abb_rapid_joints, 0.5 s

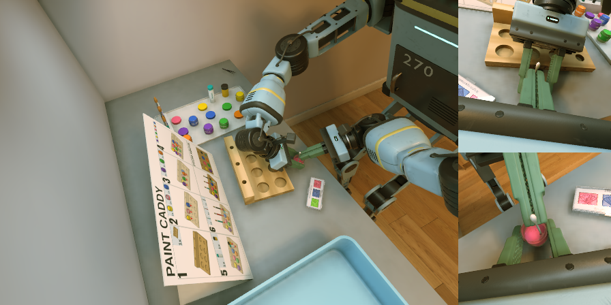R joints 97 10 -94 48 -57 98 -122, 468 -55 20, -71 27 -65, 36 93 -1, 35. L joints 109 7 -125 116 2 -84 -62, 464 -44 58, 84 -31 -44, -35 -94 0, 1. Torso joints 412. Base. Camera 818 270 683, -19 -56 -80, -90 43 -8
T_ROB_R: MoveAbsJ [97.1,9.7,-94.0,48.3,-57.1,98.4,-121.5], vmax, fine, tool0;
T_ROB_R: g_MoveTo 34.9;
T_ROB_L: MoveAbsJ [108.8,6.9,-125.2,116.5,1.6,-84.4,-61.9], vmax, fine, tool0;
T_ROB_L: g_MoveTo 1.2;
Set_torso [411.7];
Set_base [0.0,0.0,0.0];

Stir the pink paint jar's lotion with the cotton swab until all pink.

T_ROB_R: MoveAbsJ [97.1,9.6,-94.0,48.2,-57.1,98.4,-121.5], vmax, fine, tool0;
T_ROB_R: g_MoveTo 31.2;
T_ROB_L: MoveAbsJ [108.2,5.7,-124.2,115.0,2.2,-84.2,-62.6], vmax, fine, tool0;
T_ROB_L: g_MoveTo 0.0;
Set_base [0.1,-0.1,0.0];
